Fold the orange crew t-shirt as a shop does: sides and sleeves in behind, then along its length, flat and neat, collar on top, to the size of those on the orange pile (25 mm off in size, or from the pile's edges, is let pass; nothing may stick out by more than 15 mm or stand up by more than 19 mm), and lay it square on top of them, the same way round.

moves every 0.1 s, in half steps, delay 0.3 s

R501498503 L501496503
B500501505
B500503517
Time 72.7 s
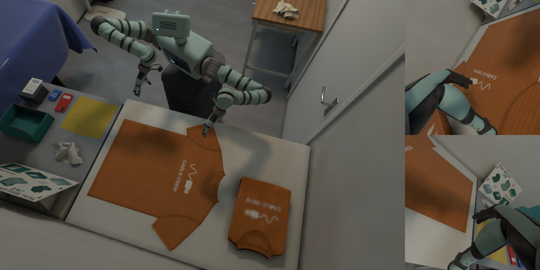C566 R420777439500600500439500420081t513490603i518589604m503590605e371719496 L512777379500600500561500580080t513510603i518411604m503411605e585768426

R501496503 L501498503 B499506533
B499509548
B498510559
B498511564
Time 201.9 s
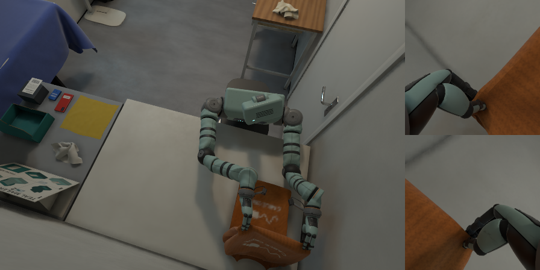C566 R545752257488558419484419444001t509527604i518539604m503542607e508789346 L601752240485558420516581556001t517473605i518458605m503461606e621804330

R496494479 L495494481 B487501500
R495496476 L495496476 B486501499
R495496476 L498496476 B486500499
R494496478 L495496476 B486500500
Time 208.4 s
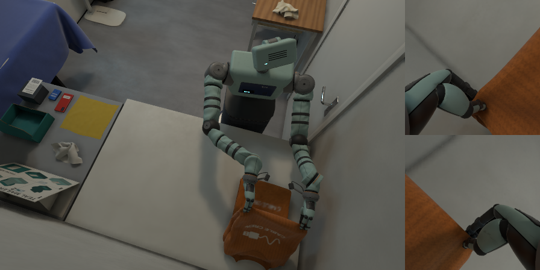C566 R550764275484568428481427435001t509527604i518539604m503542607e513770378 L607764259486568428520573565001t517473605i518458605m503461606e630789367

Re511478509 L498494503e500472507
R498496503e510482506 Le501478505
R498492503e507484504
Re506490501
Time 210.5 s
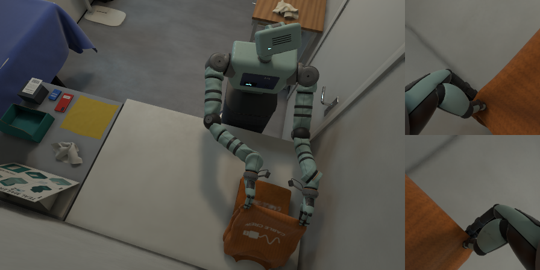C566 R551766279483569429481427434001t509527604i518539604m503542607e515765384 L608766263486568428519573566001t517473605i518458605m503461606e632784375

R505514524 L505512524503500499500
R505514524502502501500 L505514524e516514512
R505514524 L506516522e523514513
R505514524 L506514522501500498500e519514511
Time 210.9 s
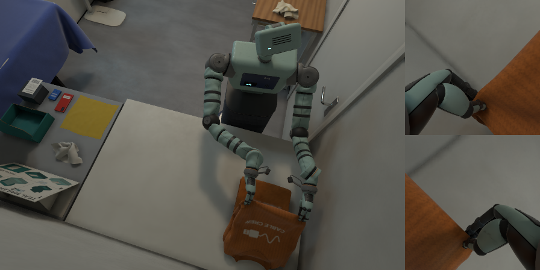C566 R552771285484570430481428433001t509527604i518539604m503542607e513769385 L609770268487569429519572567001t517473605i518458605m503461606e633790379

R505516524503500499500 L503514523503500499500
R504514521 L503514523
R504514521503500499500 L504514521
R505514524e497510505 L506514522503500499500
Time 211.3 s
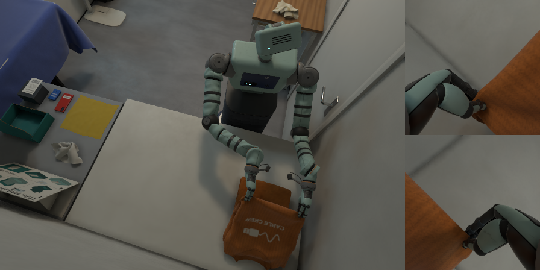C566 R554775289483570431481429433001t509527604i518539604m503542607e513773387 L611775273487570430519571567001t517473605i518458605m503461606e637794382

R505516524503502499500e497510505 L505514524
R504514521 L503514523
R504514521 L504516521503500499500
R506514522502500501500 L506514522
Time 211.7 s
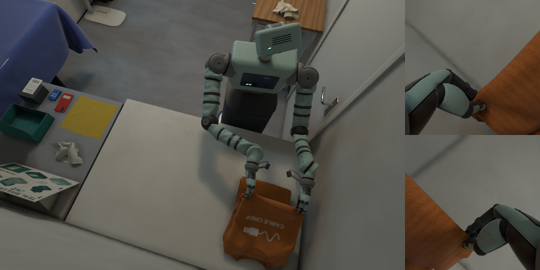C566 R555779294483571432480430431001t509527604i518539604m503542607e512777389 L612779277487571431519570569001t517473605i518458605m503461606e638798386

R504514521 L504514521
R504514521503500499500 L503514518501500498500
R502516520 L505514519503500499500
R503514518 L505514519e516508512
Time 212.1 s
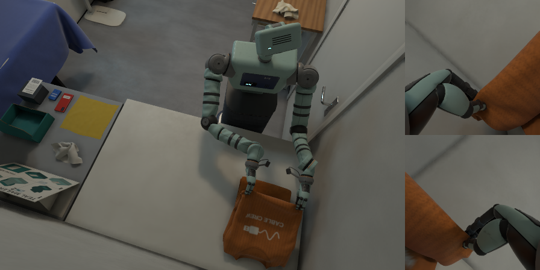C566 R556783297482572433480431431001t509527604i518539604m503542607e512781391 L613782281488572432519569569001t517473605i518458605m503461606e639802390

R503514518502502501500 L503516518e524506511
R503514518 L503514518501500498500e522506510
R503516518503500499500 L503514518503502499500e512508511
R503516518 L503514518e506508513
